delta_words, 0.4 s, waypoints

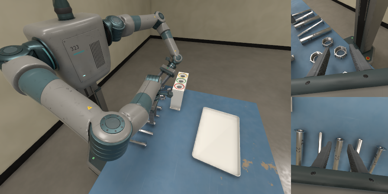R 19 620 492, 0 100 0, -31 0 -95, 47. L 61 622 816, -65 54 -53, -63 0 78, 58. Base. Camera 690, -3 68 74, 100 4 0

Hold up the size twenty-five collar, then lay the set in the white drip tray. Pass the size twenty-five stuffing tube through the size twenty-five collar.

R right 11 down 53 near 4 cw 1 close 3 L left 19 down 48 near 15 B500500500
